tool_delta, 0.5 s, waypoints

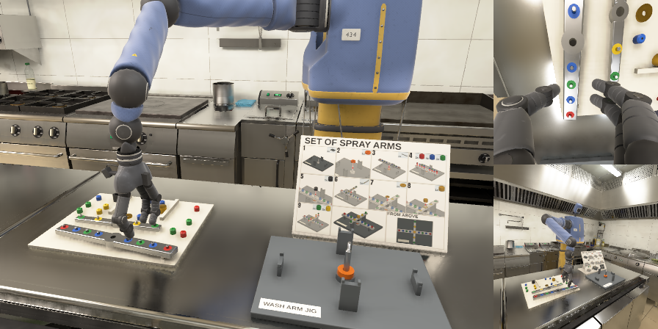R -289 479 807, 1 100 0, 35 -1 94, 55, tips 0 -40 176, 15 38 178, -15 38 178. Base. Camera 565, 0 36 93, 100 0 0

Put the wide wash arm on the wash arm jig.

R587492521500501502501t500500500i500500500m500500500 B500500500
